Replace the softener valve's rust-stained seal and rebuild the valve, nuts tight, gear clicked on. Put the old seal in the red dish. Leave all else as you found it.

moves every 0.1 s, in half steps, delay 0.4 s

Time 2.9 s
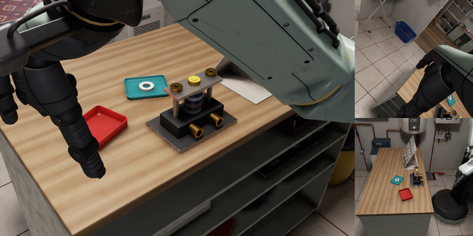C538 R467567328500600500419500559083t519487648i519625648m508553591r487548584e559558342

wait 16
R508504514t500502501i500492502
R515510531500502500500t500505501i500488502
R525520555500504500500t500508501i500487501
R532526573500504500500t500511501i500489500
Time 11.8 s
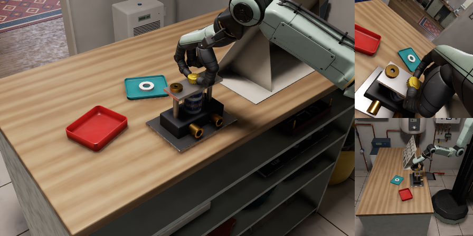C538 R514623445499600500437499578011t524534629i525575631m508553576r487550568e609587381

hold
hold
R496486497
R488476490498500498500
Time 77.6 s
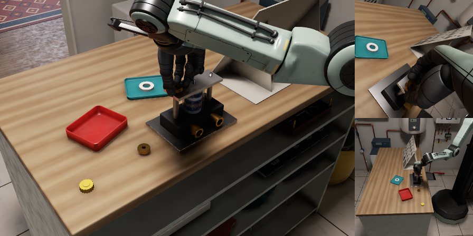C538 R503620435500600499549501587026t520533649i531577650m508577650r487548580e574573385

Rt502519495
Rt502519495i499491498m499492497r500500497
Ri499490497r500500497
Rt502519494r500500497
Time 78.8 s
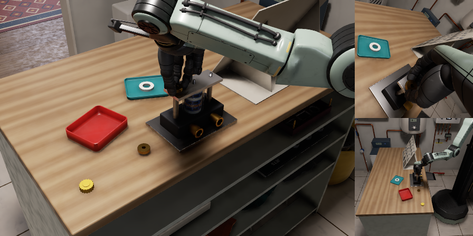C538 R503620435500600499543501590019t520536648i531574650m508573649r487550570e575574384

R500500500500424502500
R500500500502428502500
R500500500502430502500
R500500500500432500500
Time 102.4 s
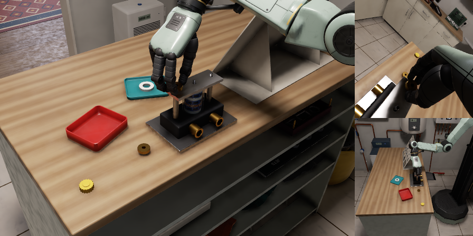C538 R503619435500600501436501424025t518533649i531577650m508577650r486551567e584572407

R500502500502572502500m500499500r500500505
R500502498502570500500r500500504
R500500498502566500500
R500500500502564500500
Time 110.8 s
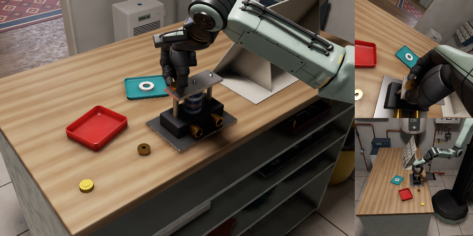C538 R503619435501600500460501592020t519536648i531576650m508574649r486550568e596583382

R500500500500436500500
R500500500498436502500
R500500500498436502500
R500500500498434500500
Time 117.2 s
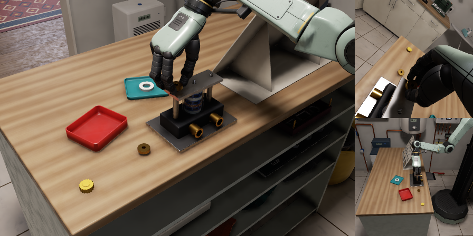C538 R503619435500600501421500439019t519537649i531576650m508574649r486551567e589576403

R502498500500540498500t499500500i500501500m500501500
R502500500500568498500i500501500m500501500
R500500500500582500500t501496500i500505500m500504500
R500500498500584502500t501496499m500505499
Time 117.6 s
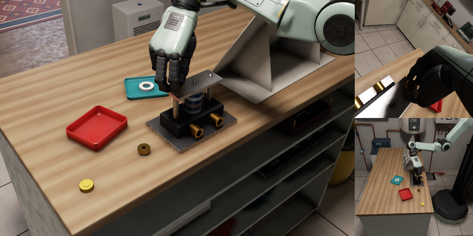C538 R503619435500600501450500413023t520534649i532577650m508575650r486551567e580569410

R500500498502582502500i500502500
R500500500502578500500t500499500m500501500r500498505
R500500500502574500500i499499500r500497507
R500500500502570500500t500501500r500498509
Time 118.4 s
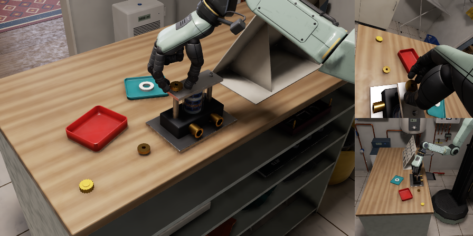C538 R503619435501600499400501504032t519530649i531581650m508581650r486549573e599583392

R500500500502564500500r500500501
R498500500502564500500
R498500500502566500500
R498498500502568498500
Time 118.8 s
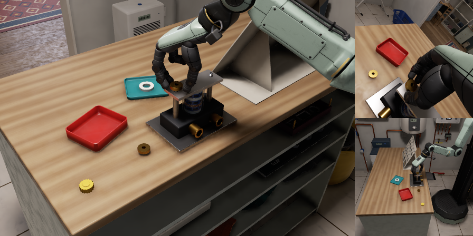C538 R503619435501600499414501551031t519531648i531581650m508581650r486548579e603585385

R500500500500570498500
R500500502500574498500
R500500502500576498500t500501500i500499500m500499500
R498498500500580498500t500504500i500495500m500496500
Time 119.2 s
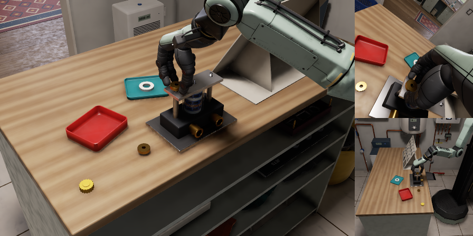C538 R503619435500600499449501586031t519531649i531581650m508581650r486548580e600585382

R498498500500582498500t500504500m500495500
R498498500500570498500t500499500i500495500m500495500
R500498500500550498500t500499500i500495500m500495500
R500498500500528498500t501505499i500498499m500498499
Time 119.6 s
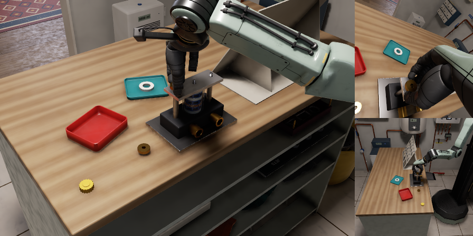C538 R503619435499600499503501600030t519532649i531580650m508580650r486548580e589581382

Rt501514497i499495498m500495498r500500497
Rt502522494i498492497m499492496r500500496
Rt502522494i498490497m499490496
R502498500t502522494i498489497m499489496r500500497
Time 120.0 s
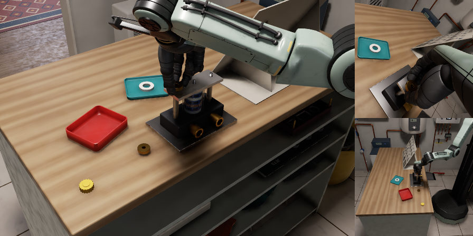C538 R503619435499600500548501588024t519532649i531574650m508575650r486548580e576574384

R504498501500492500500r500500497
R502498500500478500500m500490496r500500497
R502498500500456500500r500501497
R502500500500434500500t501521493r500501497
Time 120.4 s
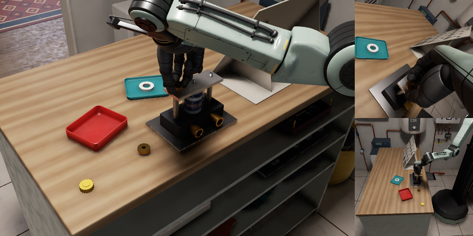C538 R503619435500600500549500587020t519536648i531574650m507575649r486548576e574573385

R502500500500422500500
R502498500500420500500r500501497
R502500500500422502500
R502500500500426502500
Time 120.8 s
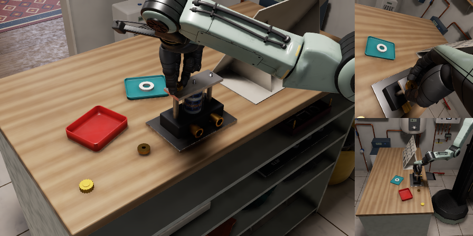C538 R503619435500600499533501594019t520536649i531574650m507574649r486549572e579576383

R502498500500428502500t500521493r500502499
R502500502500430502500
R502500502500434502500
R502500500500436502500
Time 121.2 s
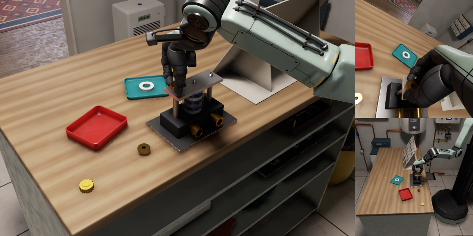C538 R503619435501600499468501595019t520536648i531574650m507574649r486550569e594583382

R502500502500436502500
R502500502500436500500
R500498502500436500500
R500500502500434502500
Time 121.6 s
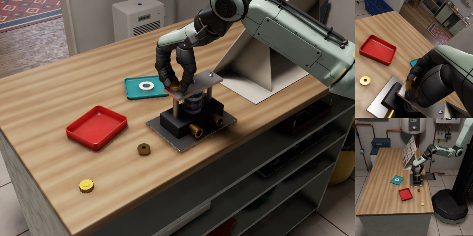C538 R503619435501600499425501567019t520536648i531574650m507574650r486552568e602585382

R502500502498432502500
R502498502498430500500
R500500502498428500500
R500500502498424500500
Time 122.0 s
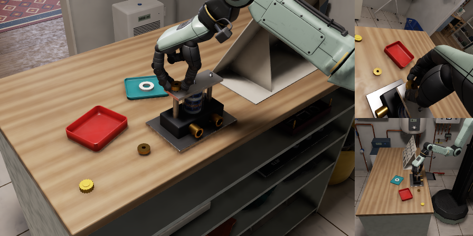C538 R503619435501600500404501529019t519536648i531574650m507575650r486552568e602585386

R500500502498420500500
R500500502498416500500
R500498500500416500500t500520494
R500498500500430500500
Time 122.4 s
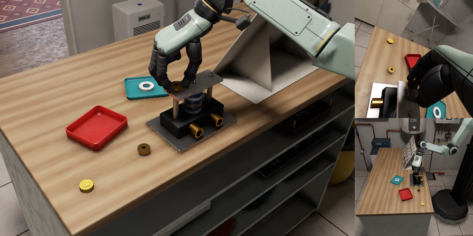C538 R503619435501600501403501477019t519536648i531574650m507575650r486552568e596581395

R500498500498452498500
R500498500498474498500
hold
R500496500500498500500
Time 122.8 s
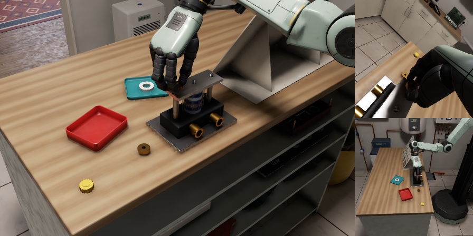C538 R503619435500600501439501421019t519536648i531574650m507575650r486552568e584573406

R500494500
R500494500
hold
hold
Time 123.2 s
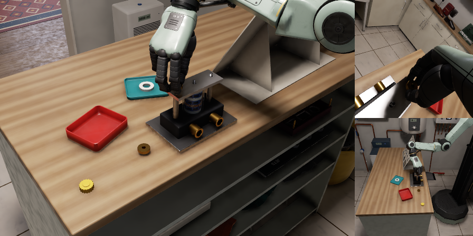C538 R503619435500600501454501411019t518536648i531574650m507575650r486552568e579568410

R500486500
R496474497500502500500
R480474484500512500500
R467486470500524500500
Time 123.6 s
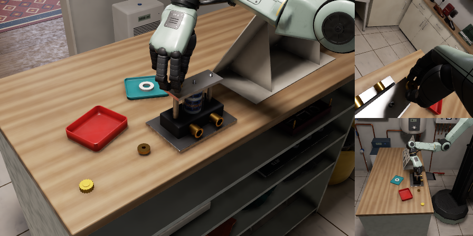C538 R503618435500600501454501411019t518536648i531574650m507575650r486552568e579568410

R460508462500530500500
R458528460500532500500
R460542462500534500500
R460546464500536502500
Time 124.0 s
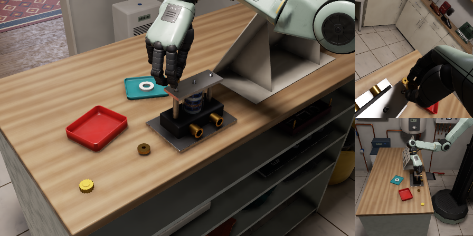C538 R500613433500600501448501415019t518536648i531574650m507575650r486552568e578568410

R462546465500536502500
R462546465500536502500
R462548463502536502500
R460546464502534502500
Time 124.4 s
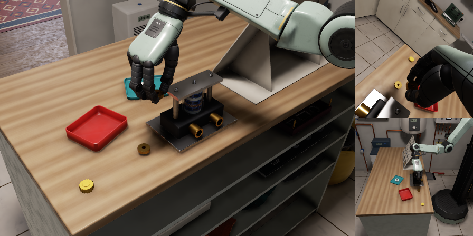C538 R491620425501600500429501430019t518536648i531574650m507575650r486552568e579571403

R460546464502534502500
R462546465502536502500
R462546465502536502500
R462548465502534502500t502521493i498489496
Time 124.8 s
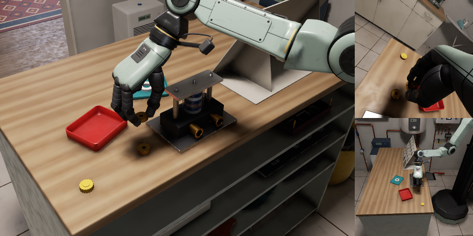C538 R482630417501600500412501452019t518536648i531574650m507575650r486552568e581575396

R467550470502528502500
R476552475500522502500
R488546488500514502500
R496534497
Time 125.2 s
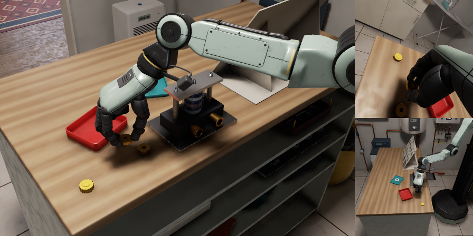C538 R474640409501600500403501477019t518536648i531574650m507575650r486552568e581576390

R500518500
Rt502516495i499492497m500493497
Rt501505499i500497499m500497499
Rt500499500i500501500m500501500
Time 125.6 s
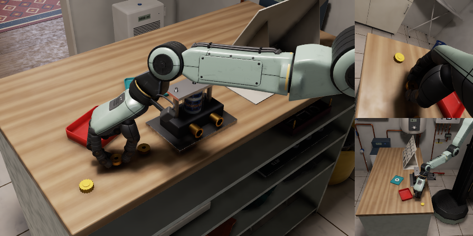C538 R469651405501600499400501491019t518536648i530574650m507575650r486552568e579575387

hold
Ri499501500m500501500
Rt500499500m500501500
Rt500497500i500503500m500503500
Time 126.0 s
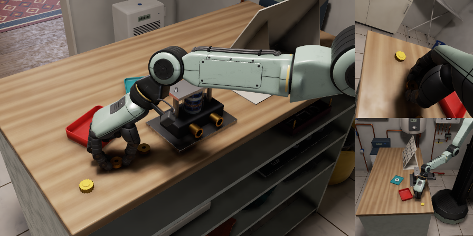C538 R469652405500600500400500490021t518535648i531574650m507575650r486552568e578575387

Rt500494500i500507500m500506500r500498503
Rt501494500i500508500m501506500r500499506
Rt502495500i500504500m501503500r500499506
Rt501499500r500499506
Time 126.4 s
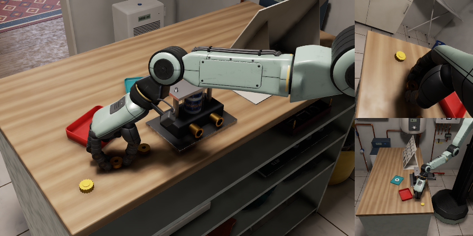C538 R469652405500600500400500490024t518534648i530576650m507577650r486552568e578575387

Rt501502500r500498505
Rr500498505
hold
hold
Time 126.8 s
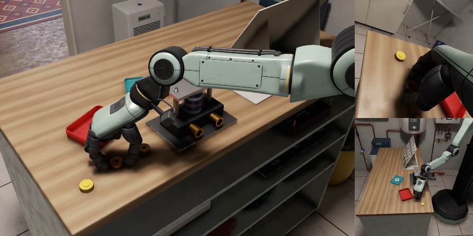C538 R469652405500600500400500490037t519527648i530583650m508583650r486550574e578575387

R500484500t500499500i500501500m500501500
R502466502t500498500i500502500m500503500
R514446513500510500500t500494500i500506500m500506500
R530434526500520498500t500491500i500508500m500508500
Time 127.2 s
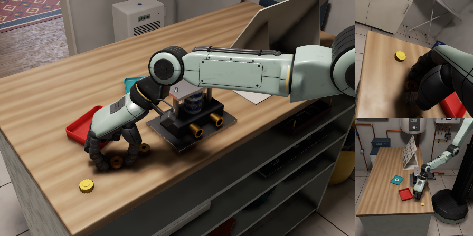C538 R469652405500600500400500490035t520530648i531583650m508583650r487548579e578575387

R544432536500530498500t500489500i500510500m500510500
R551434544500536500500t500490500i500509500m500510500
R555438546500538498500i500506500m500506500
R554438548500538498500
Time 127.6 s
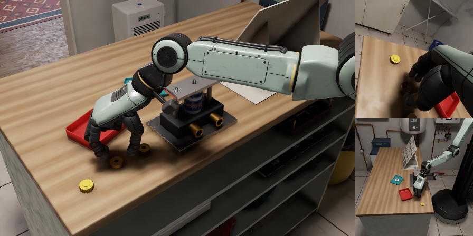C538 R471643407500600500400500496043t520526648i531587650m508587650r487548580e581577386

R552438548500538498500
R552438548500538498500
R556444549500538498500
R560454551500538498500
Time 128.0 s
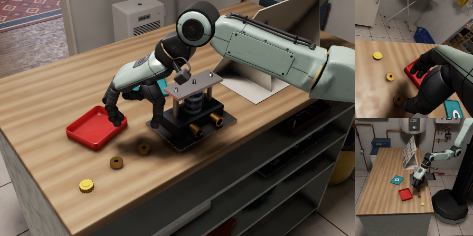C538 R482628416500600500402500522064t519515648i531597650m508598650r487548580e592582384

R563470556500538498500
R565482558500538498500
R565492558500536498500
R561498554500534498500
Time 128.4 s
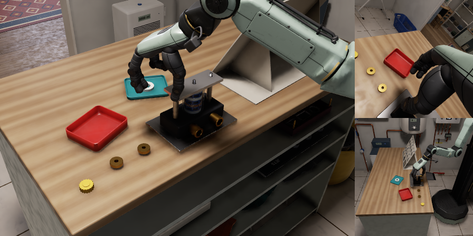C538 R494616427499600500413499549065t519514648i531598650m508598650r487548580e598584383

R547500541500526498500
R532502528501516496500
R514502515
R503500505500502498500
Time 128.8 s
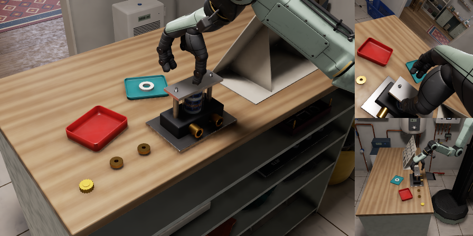C538 R508612439499600499429500571065t519514648i531598650m508598650r487548580e603585383

hold
hold
R500512500
R500526500502502500500
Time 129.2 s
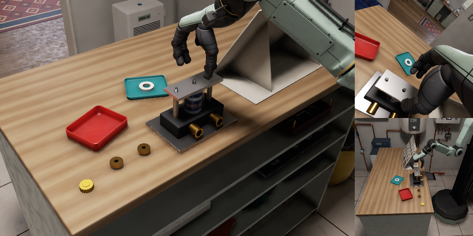C538 R514612444500600499437501578065t519514648i531598650m508598650r487548580e605586383

R500540500
R500548500
R502542500
R502528500
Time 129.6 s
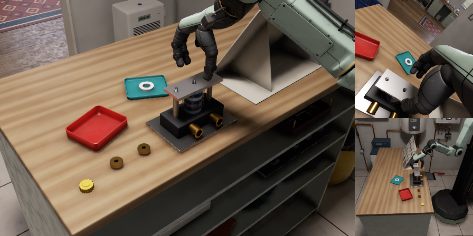C538 R514614444501600500437501578065t519514648i531598650m508598650r487548580e605586383

R502514500
hold
hold
Rt500504500i500498500m500498500
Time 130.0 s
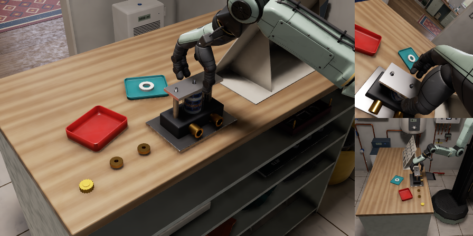C538 R514623444501600500438500578065t519514648i531598650m508598650r487548580e608587382

Rt500507500i500495500m500495500
Rt500510500i500491500m500491500
Rt500504500i500490500m500495500
Rt500499500i500501500m500499500
Rt501507499i500499500m500497499r500500499
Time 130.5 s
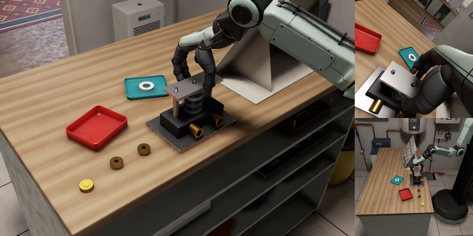C538 R514624444500600500438500578062t520516648i531597650m508597650r487548580e609587381

Rt501515498i499495499m500494498r500500496
Rt501520497i499491499m499491498
Rt501518497r500500496
Rt501519497i499490499m499489498r500500497
Rr500500497
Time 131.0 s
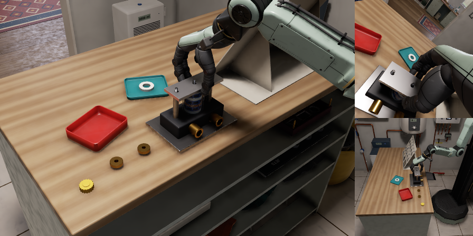C538 R514624444500600500438500579054t519519649i531592650m508592650r487548580e609587381

Rr500501497
Rm500490497r500501497
R500498500
R500486500r500501497
